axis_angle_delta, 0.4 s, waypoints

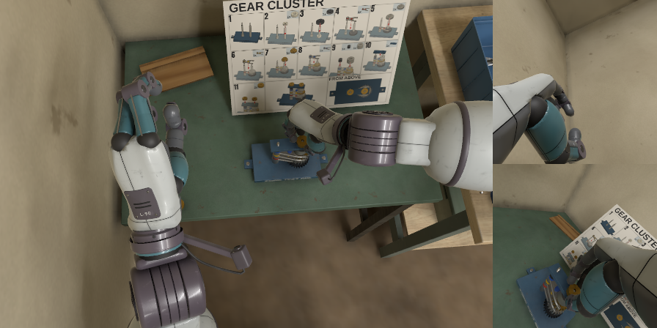R 676 -54 996, 3 1 -100, 93 36 3, 20, tips 21 37 154, 34 76 155, 9 79 155. L 643 194 1386, 95 -28 -15, -22 -23 -95, 14, tips 24 -34 133, 26 -83 135, 9 -54 93. Camera 369 153 1849, 32 -8 -95, -26 -97 -1

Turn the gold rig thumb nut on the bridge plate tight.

right position: 0.1 -0.1 -0.1; rotation: 0.00 0.01 -1.00 3.5; gripper: 0.3; thumb: 0.2 1.7 -0.4; index: -0.1 -0.8 -0.2; middle: -0.1 -0.7 -0.2
left position: 0.0 0.0 0.0; gripper: 1.4; thumb: 0.0 0.0 0.0; index: 0.0 0.1 0.0; middle: 0.0 0.0 0.0
